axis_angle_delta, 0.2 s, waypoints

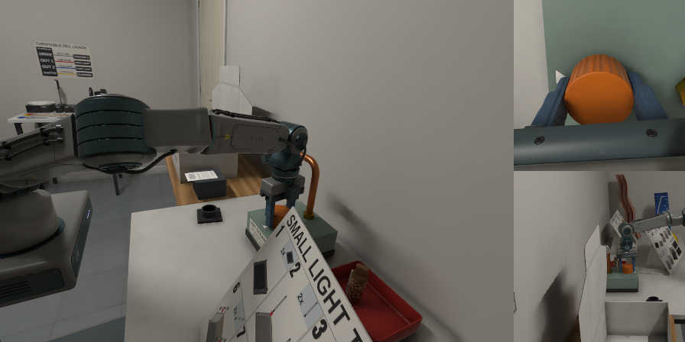R 651 -199 102, 0 0 -100, 99 16 0, 57. Camera 330 -661 462, 43 82 -38, 90 -44 7

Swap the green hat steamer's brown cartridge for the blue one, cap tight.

position: 0.0 0.0 -0.1; rotation: -0.40 0.20 -0.89 1.1; gripper: 8.0
